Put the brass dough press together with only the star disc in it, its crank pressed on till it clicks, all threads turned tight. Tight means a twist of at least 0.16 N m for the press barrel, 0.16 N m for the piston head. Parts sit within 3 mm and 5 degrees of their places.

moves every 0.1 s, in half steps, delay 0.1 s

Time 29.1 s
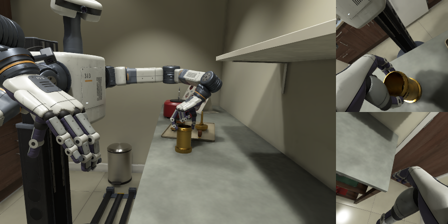C511 R460535338500600500598500481096t515488623i521606624m504606625r487607622l472604602e383548339 L523557478500600500600500494057t515490624i523419625m506418625r490457556l478458551e509502542

L500508500500618500500e508436419
L500506500501598501500t500483499i499508500m501509499e501436438
L500502500503556500500t500498500i500501500m500501500
L499498499t500502500i500498500m500498500
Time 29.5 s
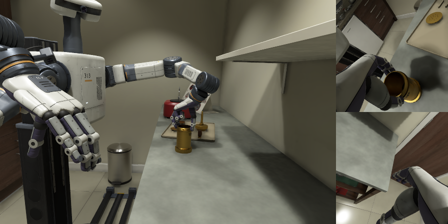C511 R460535338500600500598500481096t515488623i521606624m504606625r487607622l472604602e383548340 L523557478500600500576500435059t516492624i523418625m506418625r490457556l478458551e510492530

L499498499500504500500t499504500i500496500m499496500
L500498497500482500500t499508500i500491500m500490500r500501502l500501501e499496504
L500500497500438500500m500492500r500503503l500501504
L500500500500400500500t500503500r500502506l500501503e495506547
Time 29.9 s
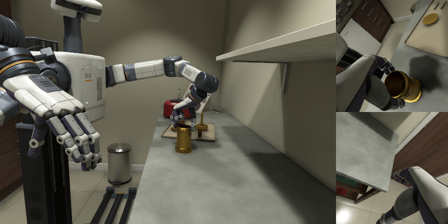C511 R460535338500600500598500481096t515488623i521606624m504606625r487607622l472604602e383548340 L523557477500600500586500449074t515499625i523410625m506410625r490458558l478459552e510492532

L500502503500386500500r500500505l501501505
L501500504500384500500t500499500r500500503l501500503e481500583
L501498501497382500500t500499500r500500502l500499503
L500498500497382500500r500500502l500500502e466492597
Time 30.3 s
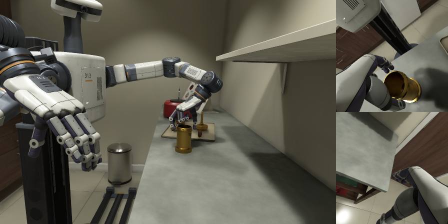C511 R460535338500600500598500481096t515488623i521606624m504606625r487607622l472604602e383548339 L523557478500600501597499525075t515498625i523409625m506409625r490459563l478460557e507493547

L500500500500382500500m501500500r500500502
L499500501500382500500r500500502e452478591
L499500501499382499500l501500501
L497498500499388499500e447460569
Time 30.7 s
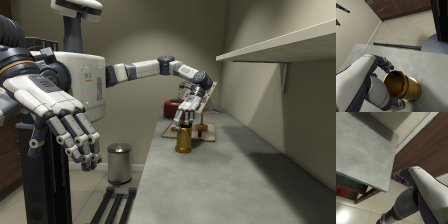C511 R460535338500600500598500481096t515488623i521606624m504606625r487607622l472604602e383548340 L523557478500600501548499588075t515498625i523409625m507409625r490459565l478460559e498489564

L499498499497396500500l501501501
L499498499499406499500r500501501e459430521
L499500499499424499500
L499500499499444499500e476420478
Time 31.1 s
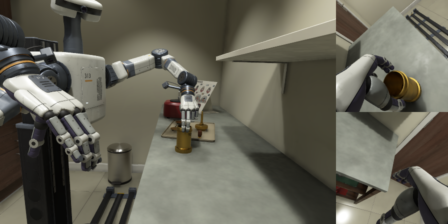C511 R460535338500600500598500481096t515488623i521606624m504606625r487607622l472604602e383548339 L523557478500600501485499599075t515498625i523409625m507409625r490460566l479461560e490477570

L500500500500456500500
L501500501500458500500e484426457
L500500500500458500500e489450469
L497500500500458500500e493476484
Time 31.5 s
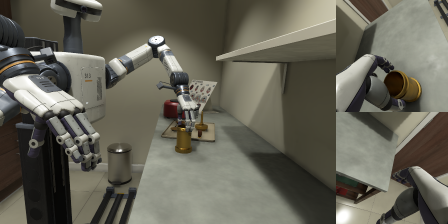C511 R460535338500600500598500481096t515488623i521606624m504606625r487607622l472604602e383548339 L523557478500600500456500590075t515498625i523409625m507409625r490460566l479461560e487464563

L497500500500454500500e501504501
L500500500500450500500e510532519
L503500500500448500500e517548523
L503500500500448500500e522554517
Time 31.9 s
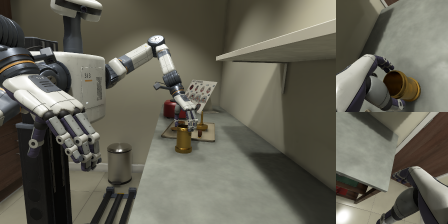C511 R460535338500600500598500481096t515488623i521606624m504606625r487607622l472604602e383548339 L523557478500600501429499571075t515498625i523409625m507409625r490460566l479461560e488468565

L501500499500432500500e533554499
L501500499500406500500
L501500499500390500500
L501500499501384499500e545482395
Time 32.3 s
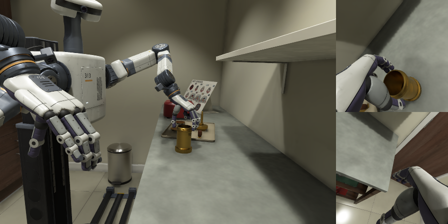C511 R460535338500600500598500481096t515488623i521606624m504606625r487607622l472604602e383548340 L523557478499600500402499519075t515498625i523409625m507409625r490460566l479461560e496474559

L500500497501382499500
L499500499501384499500t500498500i501502500m500503500e534490386
L500500500501384501500t500496500i501505500m500505500
L499502501501384501500t500496500i500505500m500505500e522506408
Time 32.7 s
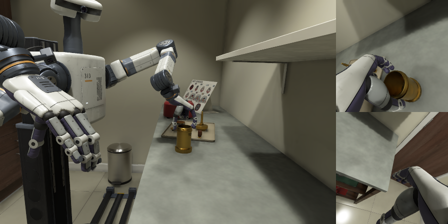C511 R460535338500600500598500481096t515488623i521606624m504606625r487607622l472604602e383548339 L523557477501600499418500442071t515497625i524411625m507411625r490460566l479461560e503473538

L499502499501414501500t500496500i500505500m500505500
L500500500501458501500t500496500i500505500m500505500
Lt500496500i500505500m500505500
Lt500496500i499500500m499500500
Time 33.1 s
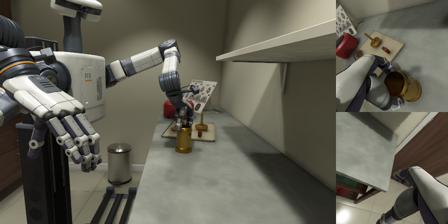C511 R461535338500600500598500481096t515488623i521606624m504606625r487607622l472604602e383548340 L523557478500600500446500416061t515492625i524416625m507416625r490460566l479461560e505474530

Lt500499500i500501500m500501500
Lt500488499i499506500m500506499r500499498l500500499
Lt501477497i499512499m500512498r500500497l500500497
Lt501471495i499516498m499515497r500500497l501500497
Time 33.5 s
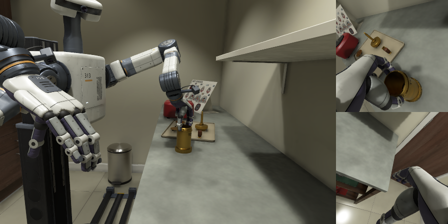C511 R460535338500600500598500481096t515488623i521606624m504606625r487607622l472604602e383548340 L523557478500600500446500416058t515490624i524417625m506417625r490460565l479461558e505474530

Lr500500497
L499500501t501470495i499517498m500516497r500500497l501499497
Lr500500497
Lr500500497l500500498
Lr500499497l500500498
